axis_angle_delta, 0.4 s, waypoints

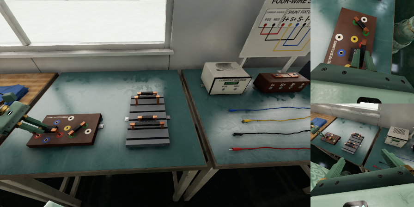R 364 -212 415, 55 60 -58, 78 -61 11, 110. L 323 541 74, 20 -61 -77, -95 -32 0, 14. Base. Camera 159 23 517, 68 20 -71, 28 -96 0

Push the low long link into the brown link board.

right position: 0.0 0.0 0.0; rotation: 0.52 -0.55 -0.65 0.2
left position: 0.0 0.0 -1.5; rotation: -0.74 -0.52 -0.43 0.4; gripper: 0.0
base: 0.0 0.0 0.0
